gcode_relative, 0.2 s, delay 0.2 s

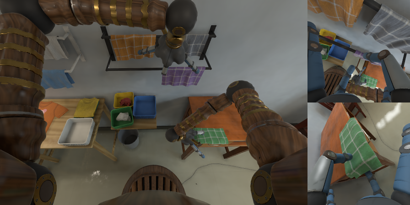R 428 -327 -17, 22 -77 -61, -1 62 -79, 60, tips 0 -40 179, 146 0 158, 0 40 179, -146 0 157. L 612 -71 488, 50 1 -86, 82 -33 47, 44, tips 0 32 179, 144 0 159, 0 -32 179, -146 0 157. Base. Head 0 54. Camera 110 -1 861, 58 0 -82, 0 -100 0

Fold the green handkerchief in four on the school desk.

T1 G91 G1 X0.8 Y2.2 Z1.7 A0.0 B0.0 C0.0 S49.0
T1 M100 (middle) 0.0 -2.1 0.0
T2 G91 G1 X0.0 Y0.0 Z0.0 A0.0 B0.0 C0.0 S44.0
